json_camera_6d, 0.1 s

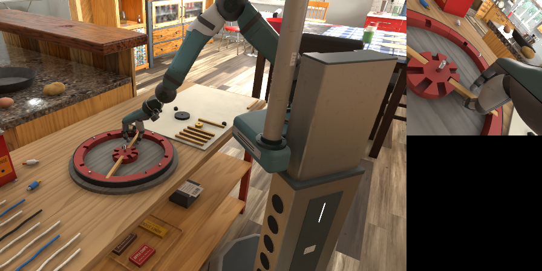R -267 18 1120, -12 88 46, -98 -19 11, 10, tips 15 29 124, 15 65 126, 6 44 68. Base. Camera 617, 5 -87 -49
{"arm": {"position": [-0.267, 0.018, 1.120], "rotation": [-0.179, 0.438, -0.881, -0.977, -0.185, 0.106], "gripper": 0.010, "thumb": [0.015, 0.029, 0.124], "index": [0.015, 0.065, 0.126], "middle": [0.006, 0.044, 0.068]}, "base": [0.000, 0.000, 0.000]}

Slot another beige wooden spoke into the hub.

{"arm": {"position": [-0.267, 0.005, 1.112], "rotation": [-0.178, 0.437, -0.881, -0.977, -0.185, 0.106], "gripper": 0.009, "thumb": [0.015, 0.030, 0.124], "index": [0.014, 0.064, 0.126], "middle": [0.006, 0.044, 0.073]}, "base": [0.000, 0.000, 0.000]}
